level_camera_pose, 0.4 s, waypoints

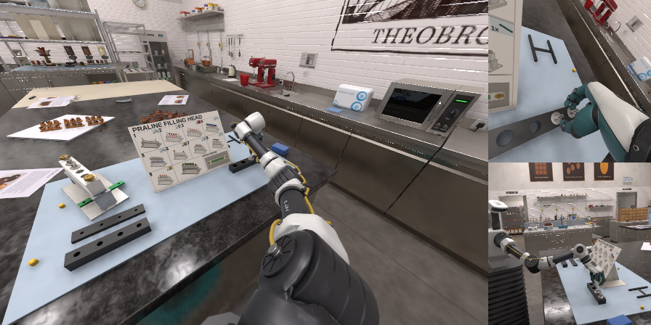R 53 458 766, 0 100 0, 13 0 99, 28, tips 15 25 125, 24 68 125, 7 68 125, -10 40 66, -21 39 60. Base. Head -58 34. Camera 563, 2 58 81, 100 -3 0
R513615442500600500513500599028t500500500i500500500m500500500r500500500l500500500 B500500500 E500500

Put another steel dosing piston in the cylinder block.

R514621442500600500513500599029r500499500l501500500
